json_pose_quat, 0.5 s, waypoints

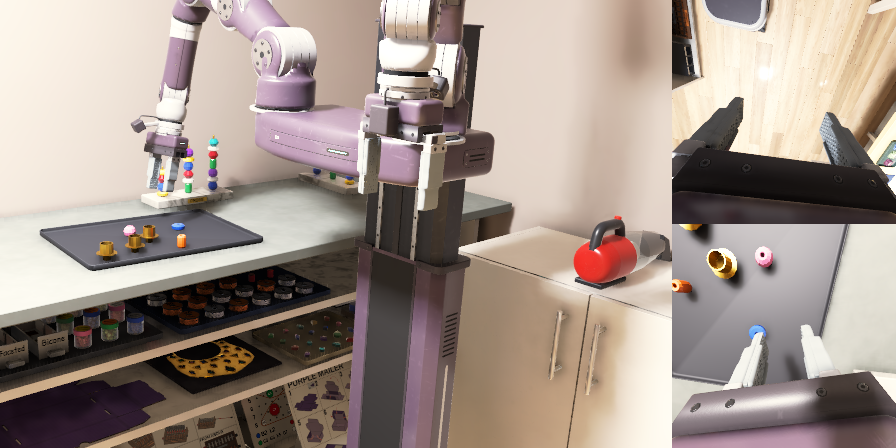R 101 -584 104, 21 6 -98, 25 -97 0, 42. L 324 364 309, 0 0 -100, 0 100 0, 94. Base. Camera 1077 1025 534, -67 -69 -26, -72 69 5
{"right": {"position": [0.101, -0.584, 0.104], "rotation": [0.016, -0.986, -0.126, -0.109], "gripper": 0.042}, "left": {"position": [0.324, 0.364, 0.309], "rotation": [0.001, 0.000, -1.000, 0.000], "gripper": 0.094}, "base": [0.000, 0.000, 0.000]}

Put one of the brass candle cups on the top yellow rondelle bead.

{"right": {"position": [0.152, -0.527, 0.086], "rotation": [0.024, -0.914, -0.402, -0.049]}, "left": {"rotation": [0.000, 0.000, -1.000, 0.001]}}
